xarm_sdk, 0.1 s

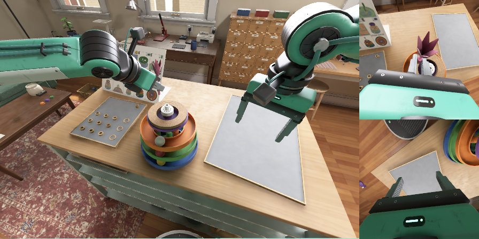R 382 -199 283, 1 0 -100, 63 78 0, 90. L 559 69 287, 55 -45 -71, -66 -75 -4, 11. Base. Camera 136 0 559, 70 0 -71, 0 -100 0
right.set_servo_cartesian([382.3, -199.1, 282.8, 179.9, 0.4, 141.0])
right.set_gripper_position(697)
left.set_servo_cartesian([559.5, 69.3, 286.6, -177.1, -44.9, -43.4])
left.set_gripper_position(89)
base.move(0.0, 0.0, 0.0)

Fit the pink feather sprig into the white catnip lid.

right.set_servo_cartesian([382.3, -199.1, 283.0, 179.8, 0.5, 141.0])
left.set_servo_cartesian([528.9, 45.9, 294.6, -177.2, -44.8, -45.7])
left.set_gripper_position(81)
base.move(0.1, 0.0, 0.0)
